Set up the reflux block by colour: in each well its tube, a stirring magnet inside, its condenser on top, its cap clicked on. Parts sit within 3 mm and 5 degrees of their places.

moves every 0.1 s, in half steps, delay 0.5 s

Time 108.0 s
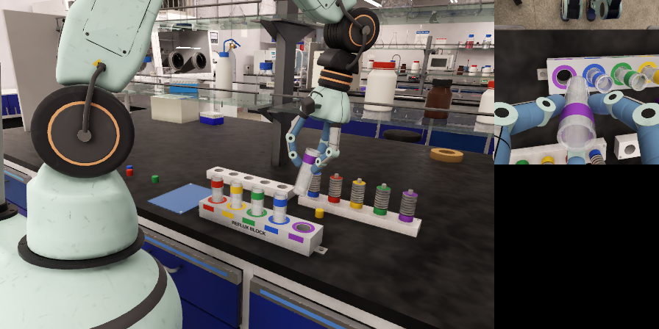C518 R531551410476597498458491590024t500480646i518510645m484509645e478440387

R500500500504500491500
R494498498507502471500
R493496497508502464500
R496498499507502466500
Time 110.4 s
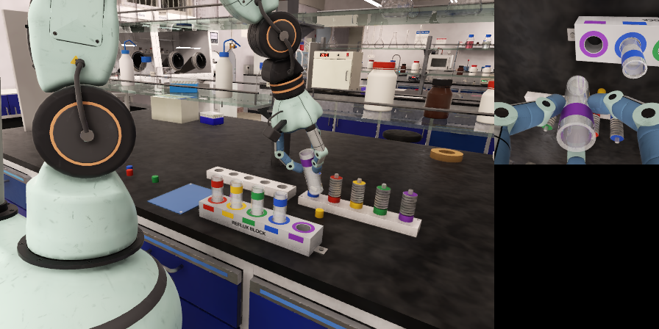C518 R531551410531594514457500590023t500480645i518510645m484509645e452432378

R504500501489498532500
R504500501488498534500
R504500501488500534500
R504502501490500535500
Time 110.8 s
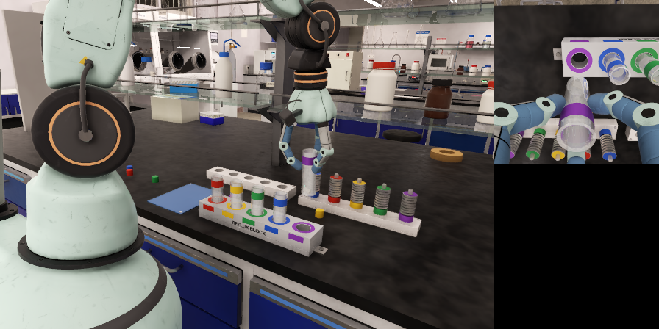C518 R531551410505600506457497590023t500480645i518510645m484509645e464435382

R504502501490500535500
R504502501488500534500
R503502503489498532500
hold
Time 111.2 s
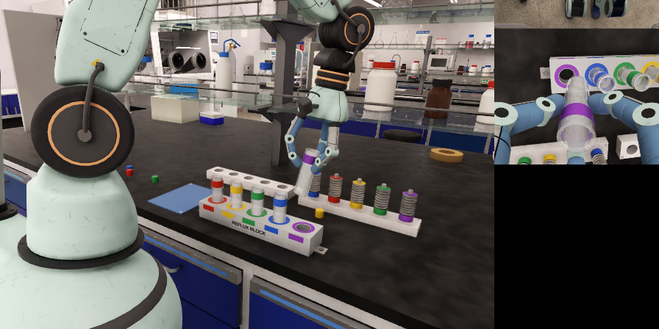C518 R531551410479598497457494590023t500480645i518510645m484509645e477440387

R498500499501500492500
R494498498506500474500
R494496498508500469500
R498498499508500469500
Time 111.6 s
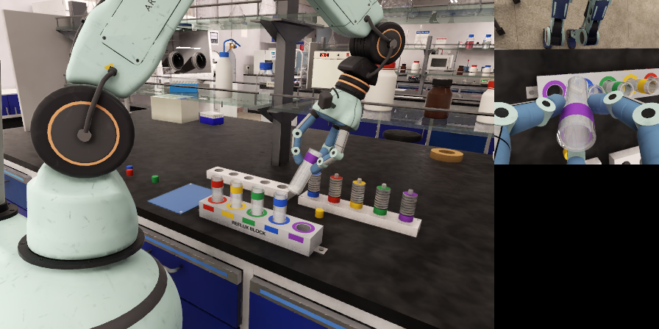C518 R532551410454588489460490591023t500480645i518510645m484509645e491448392

R498498499508500469500
R496498499508500469500
R496498499508500469500
R496498499508500469500
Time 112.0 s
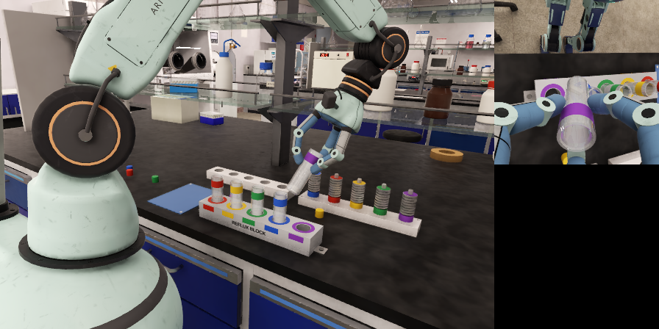C518 R531551410455589489459491591023t500480645i518510645m484509645e490447392

R496498499508500469500
R498498499505500476500
hold
R500500500501500498500
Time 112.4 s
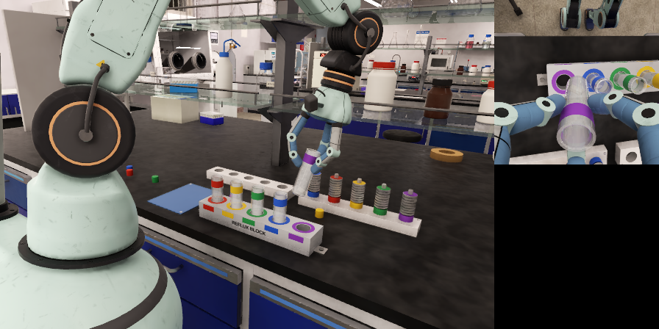C518 R531551410478597494457495590023t500480645i518510645m484509645e478440388

hold
hold
R500514500
R500530500
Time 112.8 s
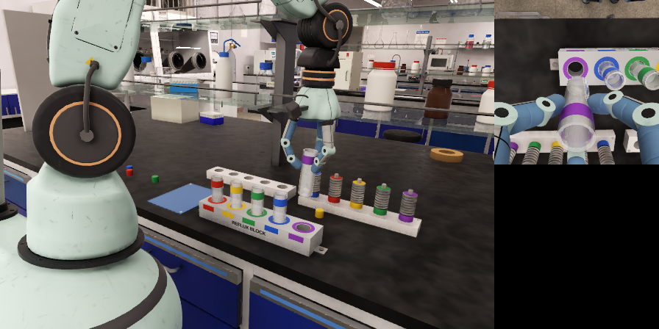C518 R531551410499600500457500590023t500480645i518510645m484509645e467436384

R500552500
R500566500
R500556500
R500536500
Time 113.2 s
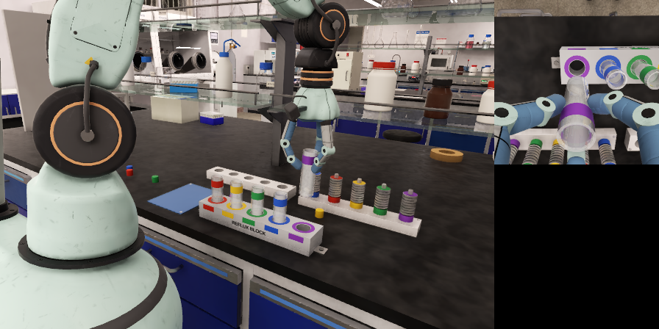C518 R531551410500600500457500590023t500480645i518510645m484509645e466435384

R500518500
hold
hold
hold
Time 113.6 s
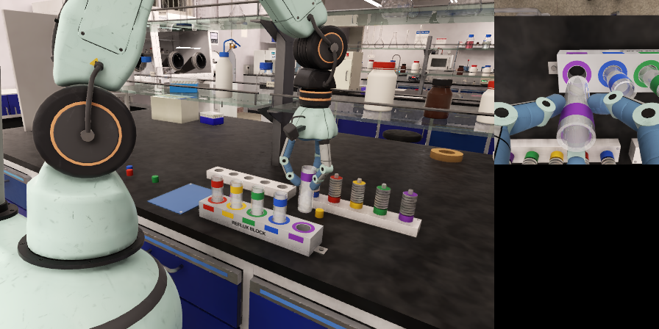C518 R531561410500600500456500590023t500480645i518510645m484509645e473438387

R501508498499502497500
R501518498500502496500
R500526500
R500532500
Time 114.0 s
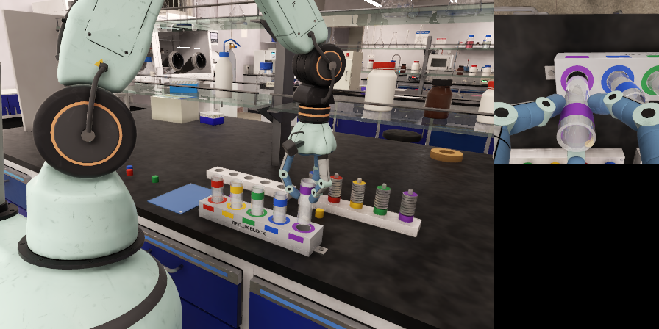C518 R531567410500600500456500590023t500480645i518510645m484509645e476440388

R500534500
R500532500
R501524498
R501514498
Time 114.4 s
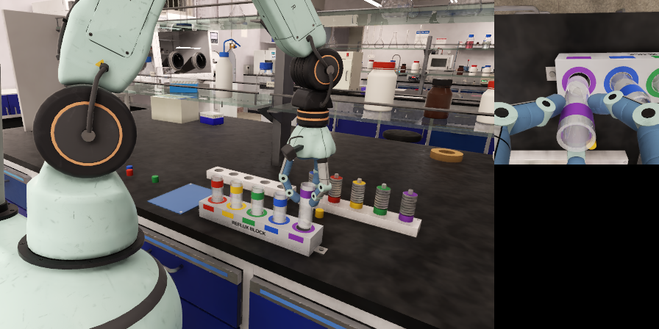C518 R532569410502600500457501590023t500480645i518510645m484509645e477440389

hold
R500502500
hold
Ri486490492m511492494
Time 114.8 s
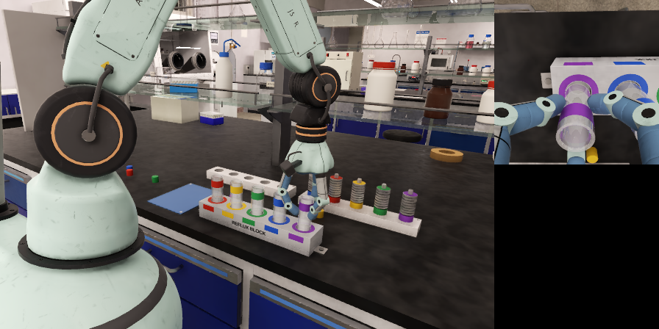C518 R531576410502600500457501590023t500480645i518510645m484509645e482443391

R500500500
hold
hold
hold
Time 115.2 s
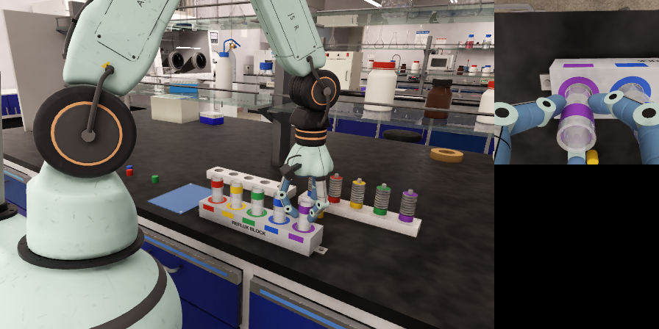C518 R531577410502600500457501590023t500480645i518510645m484509645e483443392

R500500500
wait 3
Ri487491493m510493495
Rt500505498i493496497m505496498
Rt500499500i501500500m499500500
Rt500498500i502501500m498501500
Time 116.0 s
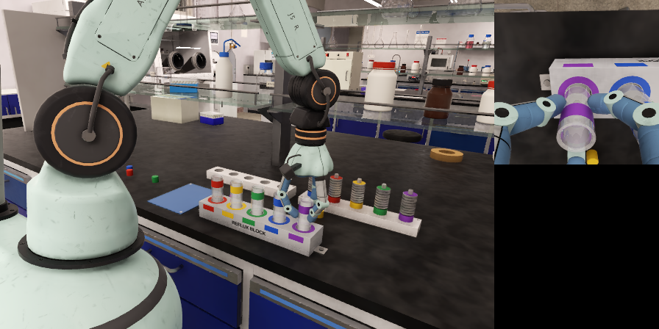C518 R531577410502600500457501590023t500480645i518510645m484509645e483443392

Rt500496500i503502500m496502500
hold
Ri502501500
Rt500498500m498502500
Rt500498501i502501501m497502501
Rt500498501
Rt500498501i502501501
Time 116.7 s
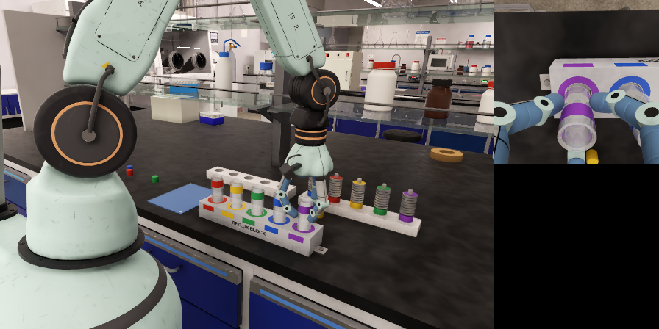C518 R531577410502600500457501590028t500478646i520511645m482510645e483443392

Rm498501501
Ri501501500
Rt500499500i501501500
R500492500t500498500i502501500m498501500
R501478498
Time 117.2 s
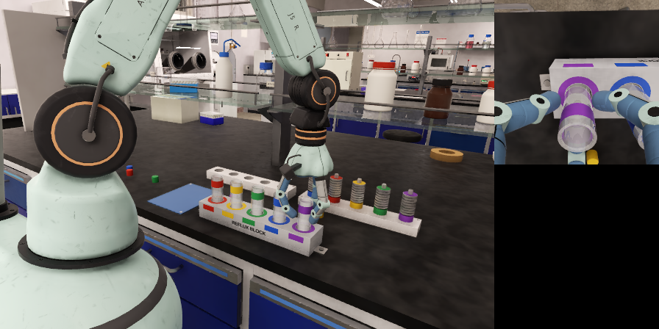C518 R531577410502600500457501590037t500473647i523513646m477513646e483443392

R501464498i501501500
R500454500t500499500
R506446511i501501500m499501500
R517442528
R529454551
R543470571
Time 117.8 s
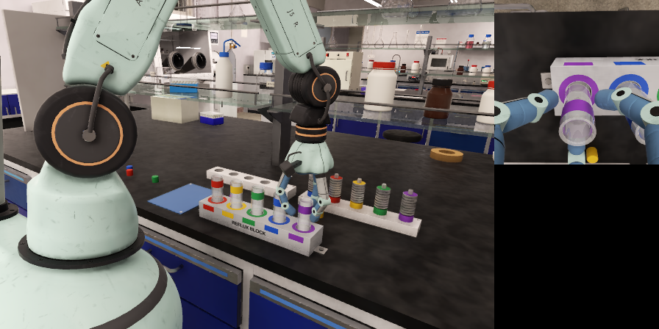C518 R531575410502600500457501590041t500471647i525514646m475514647e481442391

R552486585499498502500
R554498591
R553504588502500501500
R551508587
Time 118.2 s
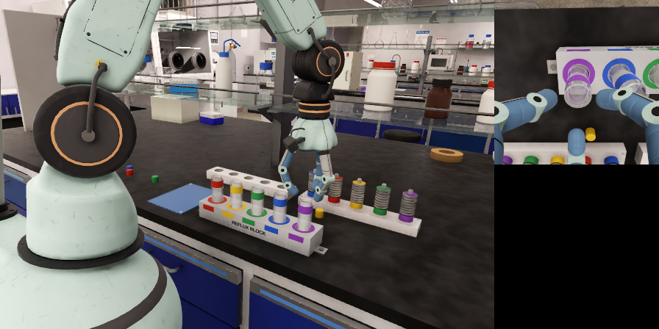C518 R533563412502600500457501590043t500471647i526515647m474515647e475439388

R550514585502500501500
R550520585
R540524568
R525526540
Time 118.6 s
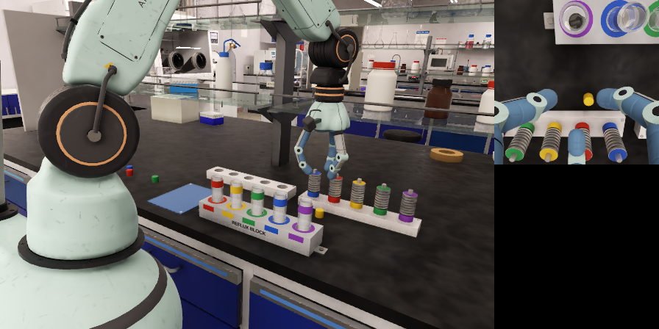C518 R542559427501600499457501590044t500471647i526515647m474515647e482444396

R512518518
R504508506
hold
hold
